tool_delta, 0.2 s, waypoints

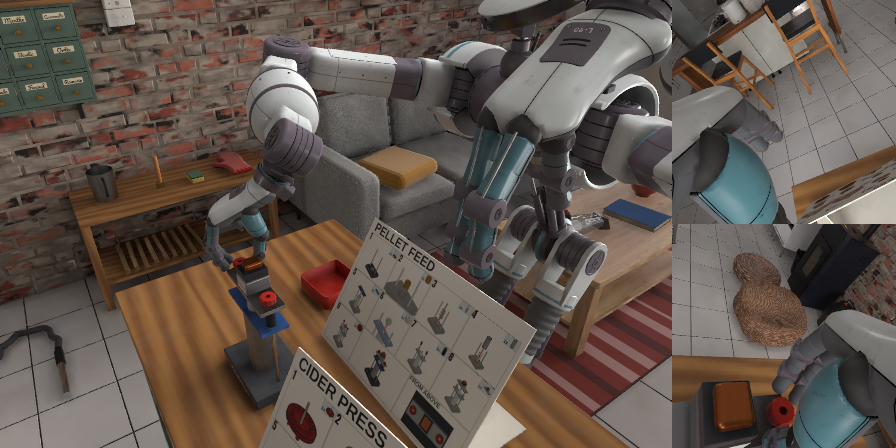R -204 541 793, -1 100 -1, -100 -1 4, 36, tips 22 28 153, 33 86 154, 9 84 154. L 150 217 368, 0 100 0, 76 0 65, 119, tips 21 14 152, 30 -130 154, 6 -130 154. Base. Camera 793, -2 51 86, 100 3 0

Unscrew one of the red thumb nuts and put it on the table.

R500500500500500500492t500504500i500495500m500495500 B500500500
